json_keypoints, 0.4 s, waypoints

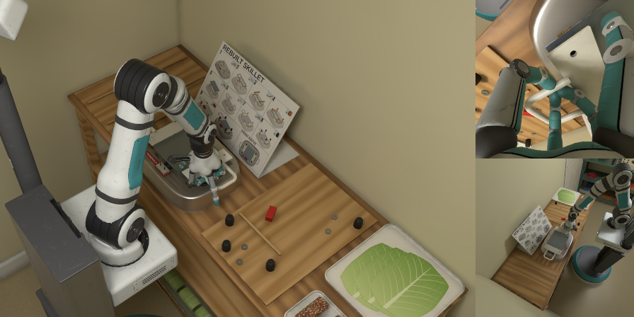R 442 136 115, 8 4 -100, 100 2 8, 7, tips 0 -11 131, 89 -29 145, 6 10 133, -6 10 132, -89 -29 145. Base. Camera -269 -794 1556, 44 49 -75, 77 -64 4
{"arm": {"points": [432.3, 132.1, 234.9, 429.0, 136.1, 114.3, 455.8, 136.6, 116.6], "thumb": [0.0, -10.5, 131.5], "index": [89.3, -29.0, 144.9], "middle": [5.9, 10.4, 132.5], "ring": [-6.2, 10.1, 132.2], "little": [-89.0, -29.3, 145.3]}, "base": [0.0, 0.0, 0.000]}

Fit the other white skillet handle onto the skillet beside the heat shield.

{"arm": {"points": [431.4, 134.5, 224.9, 432.2, 139.0, 104.5, 452.1, 139.3, 106.3], "thumb": [0.0, 7.6, 116.4], "index": [90.7, -29.4, 144.6], "middle": [-3.1, -10.6, 110.5], "ring": [3.3, -8.3, 113.2], "little": [-89.9, -29.4, 144.8]}, "base": [0.0, -0.7, 0.000]}
